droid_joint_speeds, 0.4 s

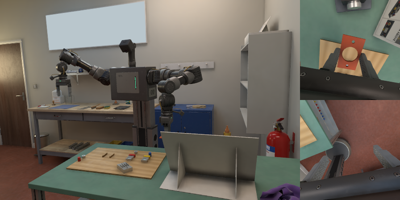R joints 141 46 -130 115 -76 30 151, 454 -365 391, 0 0 -100, 0 -100 0, 110. L joints 99 64 -112 98 -75 2 44, 472 491 169, 1 0 -100, 98 19 0, 49. Torso joints 869. Base. Camera 1630 1007 557, -87 -47 -14, -47 88 -4

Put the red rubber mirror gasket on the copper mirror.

[0.00, 0.00, 0.00, 0.00, 0.00, 0.00, 0.00, 0.00, 0.16, 0.43, -0.10, -0.36, -0.10, 0.06, -0.33, 0.64, -0.002, 0.000, 0.000, 0.000]
